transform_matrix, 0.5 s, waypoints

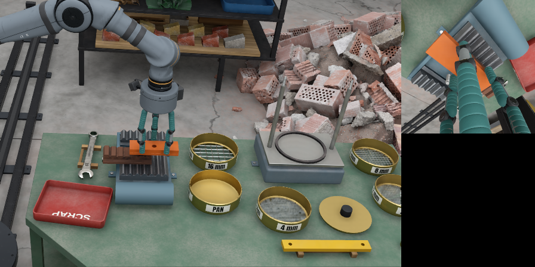R 660 -149 872, 0 0 -100, 0 -100 0, 63. Camera 544 -1446 1842, 15 81 -57, 99 -10 12
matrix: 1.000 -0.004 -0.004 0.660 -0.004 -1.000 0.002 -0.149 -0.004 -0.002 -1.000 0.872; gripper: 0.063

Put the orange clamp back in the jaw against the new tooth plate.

matrix: 1.000 -0.004 -0.008 0.636 -0.004 -1.000 0.005 -0.065 -0.008 -0.005 -1.000 0.866; gripper: 0.053
